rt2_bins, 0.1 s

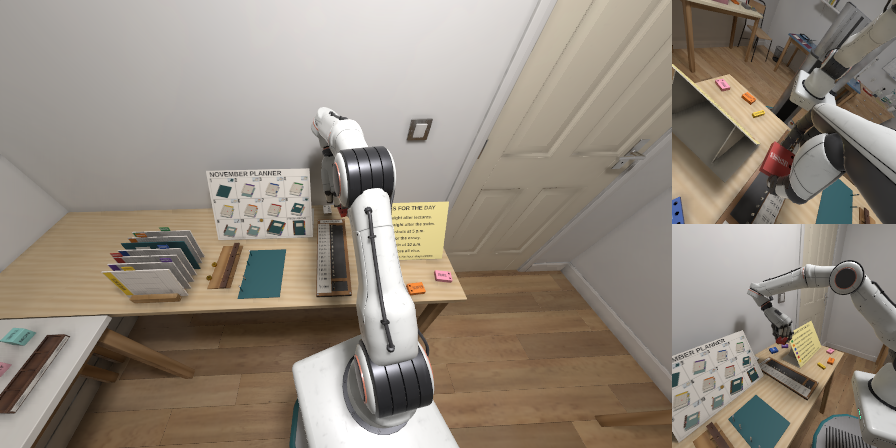R 587 -140 213, 2 -7 -100, -99 11 -2, 35, tips 21 27 177, 21 103 178, 9 64 89, -15 61 80, -31 60 73. Base. Camera 17 127 782, 64 -25 -73, -37 -93 0

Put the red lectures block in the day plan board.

0 129 133 109 130 128 117 218 127 126 128 128 128 128 128 128 128 128 128 128 128 128 128 128 128 128
